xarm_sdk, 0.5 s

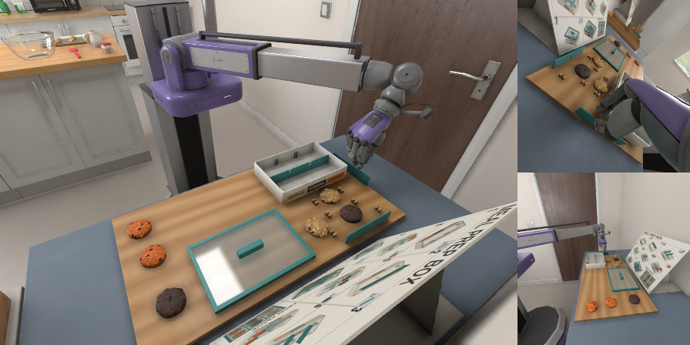R 793 154 73, 0 0 -100, -7 -100 0, 13, tips 15 33 122, 24 61 123, 6 62 123, -9 32 79, -18 32 70. Base. Camera 1093 -429 511, -62 47 -63, 60 80 0
arm.set_servo_cartesian([792.8, 153.7, 73.1, 179.8, 0.0, -3.9])
arm.set_gripper_position(120)
arm.move_thumb(15.2, 33.2, 121.8)
arm.move_index(24.1, 61.2, 122.6)
arm.move_middle(6.4, 61.5, 122.8)
arm.move_ring(-8.8, 31.7, 78.7)
arm.move_little(-18.2, 32.4, 70.4)
base.move(0.0, 0.0, 0.0)

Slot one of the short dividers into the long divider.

arm.set_servo_cartesian([795.8, 152.3, 44.4, 180.3, 0.0, -3.4])
arm.set_gripper_position(123)
arm.move_thumb(14.4, 33.5, 121.8)
arm.move_index(24.1, 61.1, 122.7)
arm.move_middle(6.4, 61.6, 122.6)
arm.move_ring(-8.8, 31.5, 78.1)
arm.move_little(-17.9, 32.7, 71.2)
base.move(-0.1, 0.3, 0.0)
